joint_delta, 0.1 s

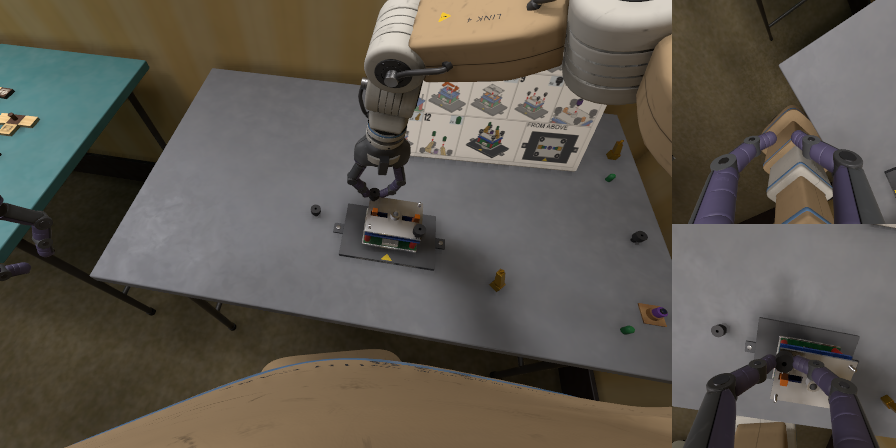R joints 95 0 -120 67 -64 15 -104, 448 -111 110, 0 0 -100, -11 -99 0, 15, tips 0 -16 146, 0 16 146. L joints 128 65 -128 124 -78 10 -78, 302 401 216, -1 0 -100, 72 -69 0, 16, tips 0 17 146, 0 -16 146. Torso joints 522. Base. Head -5 60. Camera 87 -3 624, 50 -4 -87, -8 -100 0

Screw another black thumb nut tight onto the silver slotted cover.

R472508562477446461736486t500516492i500476488 L500500500500500500500501t500499500
